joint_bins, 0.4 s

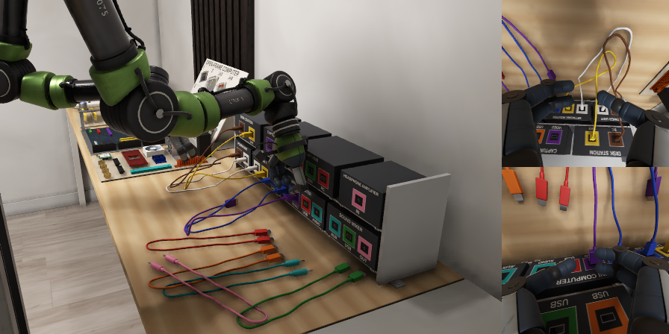R joints -21 14 79 -30 -97 -72, 544 -79 869, 9 17 -98, -5 98 17, 23, tips 0 -20 127, 12 20 130, -12 20 131. L joints -30 -23 116 -46 -93 -58, 380 171 898, 40 -2 -92, 7 100 1, 29, tips 0 23 129, 12 -23 131, -12 -23 130. Torso joints 736. Base. Camera 55 -936 1305, 39 85 -36, 91 -42 0

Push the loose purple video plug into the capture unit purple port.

152 96 189 135 128 106 56 128 127 129 128 128 128 128 128 128 124 194 66 141 100 90 58 128 128 128 128 128 128 128 128 128 128 128 128 128
